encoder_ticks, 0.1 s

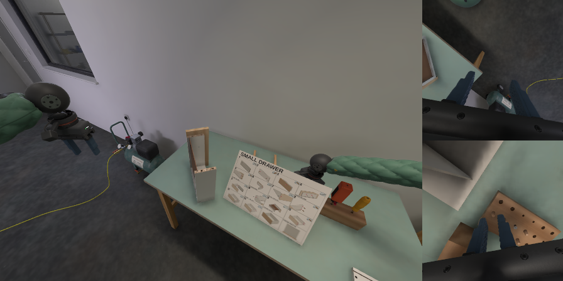R joints 89 73 -122 108 -102 59 -66, 618 -514 83, 0 0 -100, 97 26 0, 19. L joints 38 78 -26 127 90 -106 43, 560 465 423, 0 0 -100, 0 100 0, 62. Torso joints 831. Base. Camera 147 -1 802, 78 0 -62, 0 -100 0
3058,2879,664,3281,886,2722,1296,19,2485,2935,1748,3492,3068,848,2537,62,831,0,0,2048

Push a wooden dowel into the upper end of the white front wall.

3046,2876,665,3276,877,2707,1305,19,2484,2936,1749,3492,3069,848,2537,62,831,0,0,2048
